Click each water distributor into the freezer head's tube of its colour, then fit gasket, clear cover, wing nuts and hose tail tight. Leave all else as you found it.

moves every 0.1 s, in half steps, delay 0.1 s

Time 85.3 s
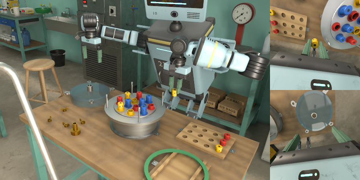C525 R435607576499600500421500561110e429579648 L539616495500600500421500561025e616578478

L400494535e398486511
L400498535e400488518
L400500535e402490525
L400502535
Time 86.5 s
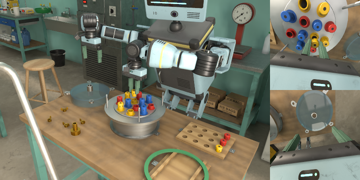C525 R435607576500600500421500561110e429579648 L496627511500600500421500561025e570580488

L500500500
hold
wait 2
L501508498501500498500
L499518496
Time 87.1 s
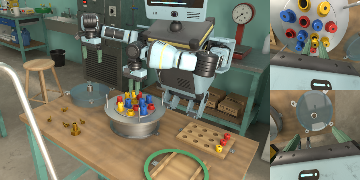C525 R435607576500600500421500561110e429579648 L496627511500600500421500561025e570580488

L499522496
L501522498
L502526501
L500532500
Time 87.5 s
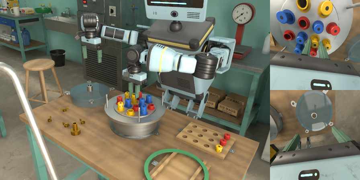C525 R435607576500600500421500561110e429579648 L496632510500600500421500561025e570582488

L500532500
L500538500
L501540498
L501536498
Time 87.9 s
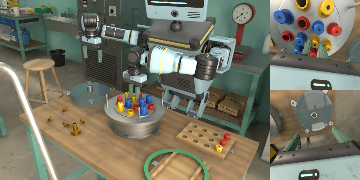C525 R436607577499600500421500561110e429579648 L496633510499600499421500561025e570584488

L500520500
L500502500
L500498500
hold
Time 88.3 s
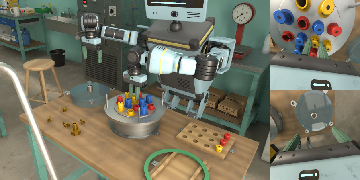C525 R435608576500600500421500561110e429579648 L496633510500600500421500561025e570584488

hold
hold
L500498500500500500512
hold
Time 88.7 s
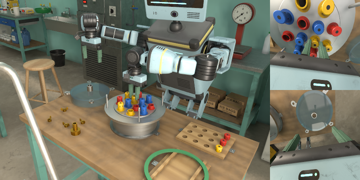C525 R435607576500600500421500561110e429579648 L496633510500600500421500561028e570584488

hold
hold
L500496500
L500478500e497482503
L503458499e499472504
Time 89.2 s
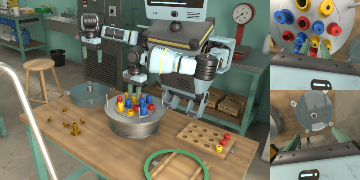C525 R435607576500600500421500561110e429579648 L496633510500600500421500561037e570584488

L513440492e513470498
L530434480e526468492
L555454461e554480477
L576480447e576494468
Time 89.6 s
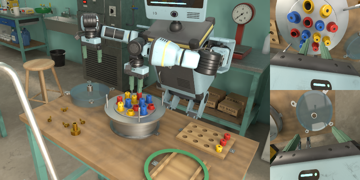C525 R435607576500600500421500561110e429579648 L499621508500600500421500561037e573577487

L587494440e589504466
L587500438e591506471
L589502439e592506477
L589500440
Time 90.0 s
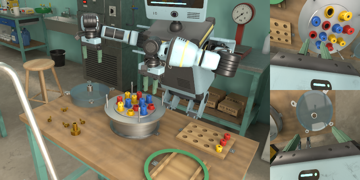C525 R435608576500600500421500561110e429580648 L517619496500600500421500561037e591577480

L587504440
L587512438
L587520440
L584528441
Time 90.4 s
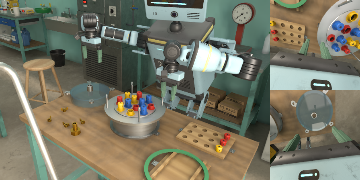C525 R435607576500600500421500561110e429579648 L536620483500600500421500561037e612580478

L582538442e579518509
L579544444
L579548446
L579554446
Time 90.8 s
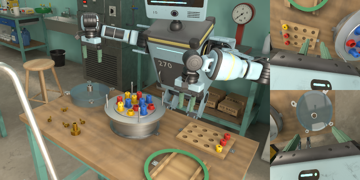C525 R435607576499600499421500561110e429578648 L553627470500600500421500561037e630584480

L579548446
L579548446
L576548447
L574546448
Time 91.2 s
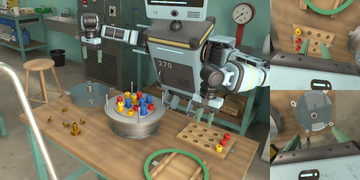C525 R435607576500600500421500561110e429579648 L571638459500600501421500561037e644590484

L560542458
L543538472
L524536485
L511534491
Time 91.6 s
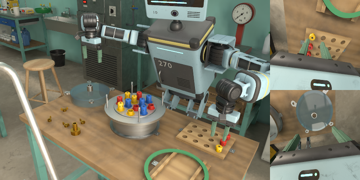C525 R435607576500600500421500561110e429579648 L584647450500600501421500561037e651593488

L503522497
hold
hold
hold
hold
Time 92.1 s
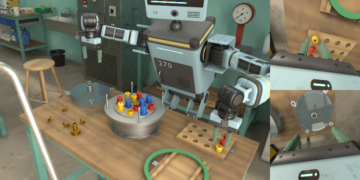C525 R435607576500600500421500561110e429579648 L585652449500600501421500561037e652594488

L499516502498498499500
L497532501
L500536500
L501530498
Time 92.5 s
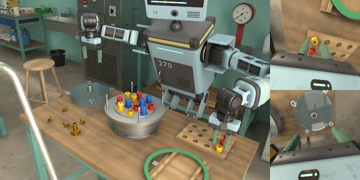C525 R435607576500600500421500561110e429579648 L585656449500600500421501561037e652595488

L500520500
hold
hold
L500500500500500500478
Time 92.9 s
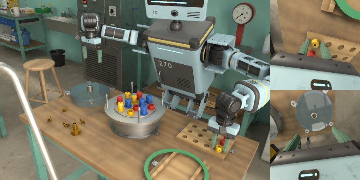C525 R435607576500600500421500561110e429579648 L585660449500600500420500561037e651596488

L500500500
hold
hold
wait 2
L500476500
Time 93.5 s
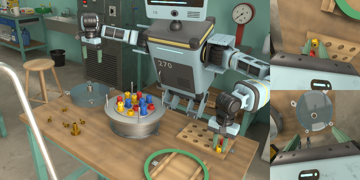C525 R435607576500600500421500561110e429579648 L585660449500600500420501561025e651596488

L497452501
L480430508e492476493
L459420516
L434424523
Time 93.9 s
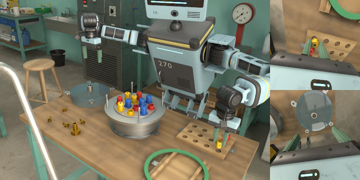C525 R435607576500600500421500561110e429579648 L583651450500600500420500561025e651593487

L417436530
L409446534
L407444535
L407444533
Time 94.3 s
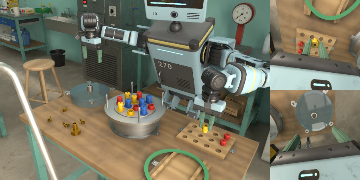C525 R435607576500600500421500561110e429580648 L567636456501600499420501561025e639589482

L407444533e417468484
L407446535
L407448535
L404456536
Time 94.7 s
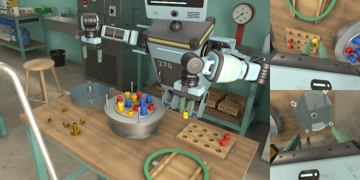C525 R435607576499600500421500561110e429579648 L547624463501600499420501561025e621583478

L400460535
L398474536
L395484538e404482517
L393494539e402482525
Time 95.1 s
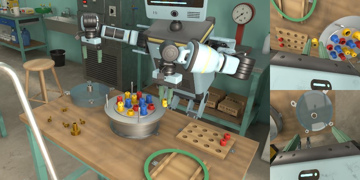C525 R435607576500600500421500561110e429579648 L525616470501600500420501561025e600578479

L395500539
L398502536499500502500
L405512532
L429530525
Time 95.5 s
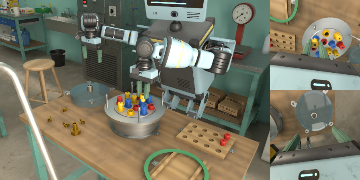C525 R435607576500600500421500561110e429579648 L503615479501600500420501561025e578576485

L457548517
L481554506
L496548501
L501528498
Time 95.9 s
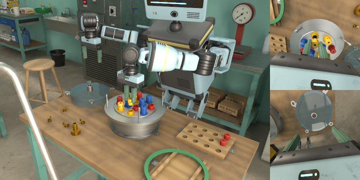C525 R435607576500600500421500561110e429579648 L492624483501600499420501561025e568580490

hold
hold
hold
hold
L499508502502500501500
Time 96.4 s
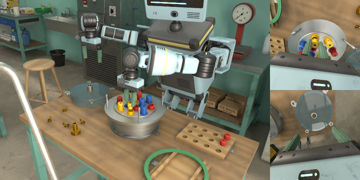C525 R435607576500600500421500561110e429579648 L492627483500600499420501561025e568582489

L501516503
L501522503
L502524501500502500500
L500528500
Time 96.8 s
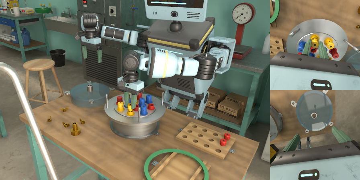C525 R435607576500600500421500561110e429579648 L492631483500600500421500561025e569583488

L500530500
L500530500
L500540500
hold
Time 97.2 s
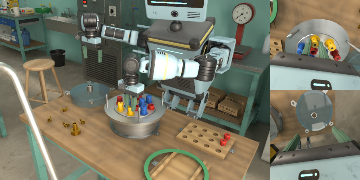C525 R436607577499600500421500561110e429579648 L492633483499600499421500561025e569585488

L500536500
L500518500
L500502500
L500498500
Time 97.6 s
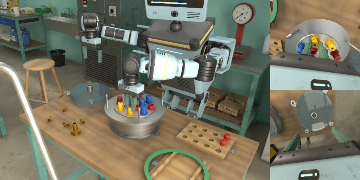C525 R435608576500600500421500561110e429579648 L492633483500600500421500561025e569585488

L500496500
hold
hold
L500496500500500500512
hold
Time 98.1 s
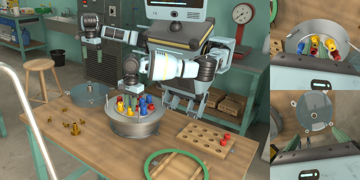C525 R435607576500600500421500561110e429579648 L492633483500600500421500561025e569585488

hold
hold
L500498500
L500480500
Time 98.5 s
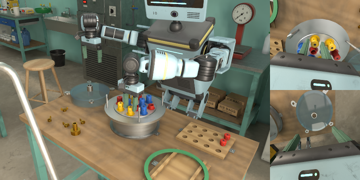C525 R435607576500600500421500561110e429579648 L492633483500600500421500561037e569585488

L502456501
L520438496
L541434490
L573456482
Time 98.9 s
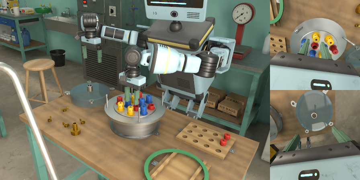C525 R435607576500600500421500561110e429579648 L495623482500600500421500561037e570581488

L598482477
L610498473
L612502473e609504470
L611506475e608506478
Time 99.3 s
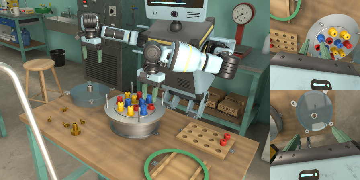C525 R435607576500600500421500561110e429579648 L515619477499600500421500561037e589579481

L609510474e607506486
L607520474
L607528474
L603538474
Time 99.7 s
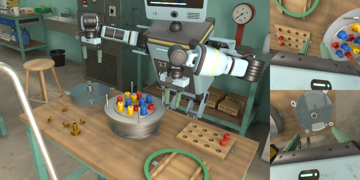C525 R435607576500600500421500561110e429580648 L539622472499600500421500561037e612581478

L600546476
L600550478
L598548475
L598548475
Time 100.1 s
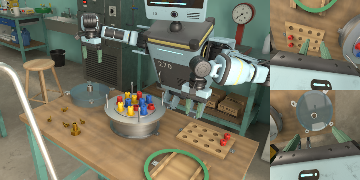C525 R435607576500600500421500561110e429579648 L561631467500600500421500561037e634587480

L598550477
L598550477
L593546478
L578542481
